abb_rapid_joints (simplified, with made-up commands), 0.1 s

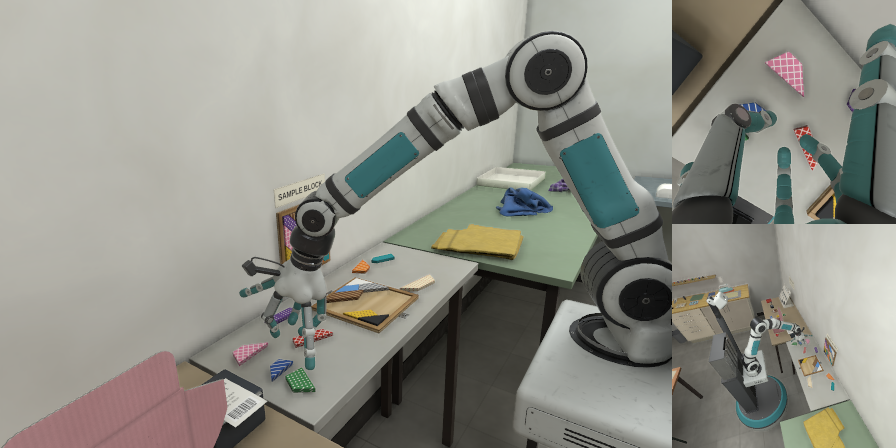R joints -23 21 108 -2 33 126, 595 218 68, 29 10 -95, -19 -97 -15, 41, tips 0 -28 147, 113 -37 129, 17 23 146, -16 23 146, -113 -36 129. Torso joints 412. Base. Camera 48 778 542, 57 -76 -32, -81 -59 -4
MoveAbsJ [-22.6,20.7,108.2,-2.1,33.4,126.3], v10, fine, tool0;
g_MoveTo 40.7;
Set_thumb [0.0,-28.1,146.9];
Set_index [113.0,-37.0,129.0];
Set_middle [17.0,23.1,146.5];
Set_ring [-16.5,23.0,146.3];
Set_little [-112.8,-36.4,129.0];
Set_torso [412.2];
Set_base [0.0,0.0,0.0];

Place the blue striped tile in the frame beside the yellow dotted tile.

MoveAbsJ [-25.6,29.3,96.3,-0.6,48.6,136.0], v500, fine, tool0;
Set_thumb [0.0,-28.4,146.8];
Set_index [113.3,-36.9,128.7];
Set_middle [17.1,23.2,146.4];
Set_ring [-16.3,22.9,146.2];
Set_little [-112.3,-36.6,129.4];
Set_base [-0.3,0.3,0.0];
